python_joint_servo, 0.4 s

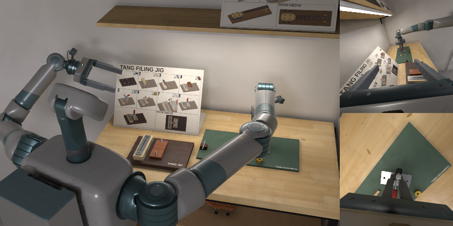R joints 87 18 -89 39 -92 87 62, 818 -256 28, 0 0 -100, -67 -75 0, 17. L joints 43 63 -12 105 118 -68 141, 609 326 304, 42 -84 -34, -90 -42 -8, 128. Torso joints 690. Base. Camera -518 -696 1114, 69 47 -55, 53 -85 -6
right.servo_j([1.520, 0.322, -1.557, 0.678, -1.601, 1.526, 1.085])
right.gripper.move(0.017)
left.servo_j([0.746, 1.107, -0.210, 1.824, 2.053, -1.180, 2.457])
left.gripper.move(0.128)
torso.move(0.690)
base.move(0.000, 0.000, 0.000)

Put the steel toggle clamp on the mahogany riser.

right.servo_j([1.551, 0.348, -1.554, 0.784, -1.595, 1.562, 1.065])
right.gripper.move(0.000)
left.servo_j([0.744, 1.108, -0.208, 1.826, 2.054, -1.179, 2.457])
